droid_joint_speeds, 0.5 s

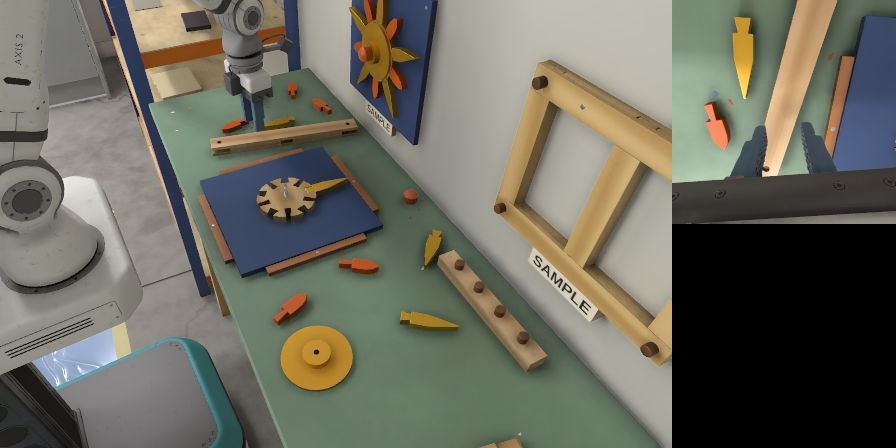R joints -17 20 117 -1 43 12, 498 127 65, 0 -1 -100, 8 -100 1, 35. Torso joints 449. Camera 192 -730 639, 36 61 -70, 86 -51 0

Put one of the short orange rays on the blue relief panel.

[-0.35, 0.10, -0.11, 0.00, 0.02, 0.22, 0.68, 0.000]
